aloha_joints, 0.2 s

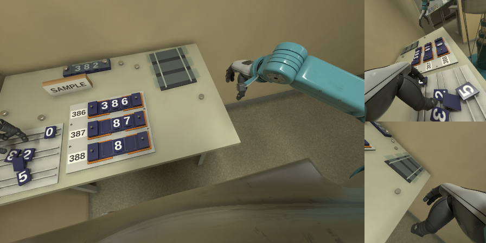R joints 27 59 -34 126 32 -73 49, 456 -289 98, 0 0 -100, 100 0 0, 66, tips 15 6 125, 21 87 125, 4 87 125. L joints 41 62 -34 67 106 -83 -73, 439 438 73, -18 -8 -98, -40 92 0, 29, tips 15 -16 124, 16 -77 126, 7 -44 74. Torso joints 299. Base. Camera 134 -16 556, 46 -12 -88, -25 -97 0
[0.721, 1.079, -0.589, 1.164, 1.854, -1.455, -1.280, 0.30, 0.015, -0.016, 0.124, 0.016, -0.077, 0.126, 0.007, -0.044, 0.074, 0.470, 1.033, -0.585, 2.193, 0.567, -1.280, 0.864, 0.69, 0.015, 0.006, 0.125, 0.021, 0.087, 0.125, 0.004, 0.087, 0.125, 0.299, 0.000, 0.000, 0.000]

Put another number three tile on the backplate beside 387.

[0.949, 0.924, -0.709, 0.885, 1.725, -1.785, -1.552, 0.30, 0.015, -0.016, 0.124, 0.016, -0.077, 0.126, 0.007, -0.044, 0.074, 0.469, 1.033, -0.585, 2.192, 0.568, -1.279, 0.864, 0.69, 0.015, 0.006, 0.125, 0.021, 0.088, 0.125, 0.004, 0.087, 0.125, 0.299, 0.000, 0.000, 0.000]
